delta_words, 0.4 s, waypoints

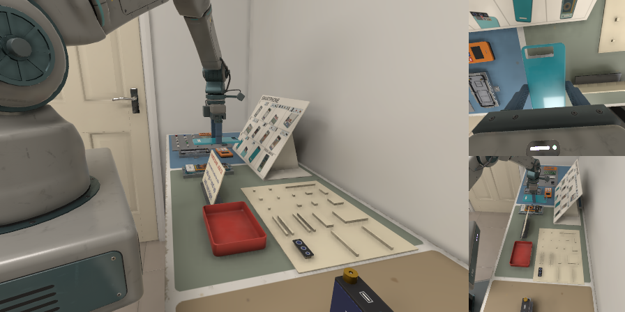R -62 193 863, 0 100 0, 25 0 -97, 75. Base. Camera 323, 0 29 96, 100 -1 0

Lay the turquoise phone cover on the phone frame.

R left 46 down 59 away 39 tipaway 0 close 4 B500500500
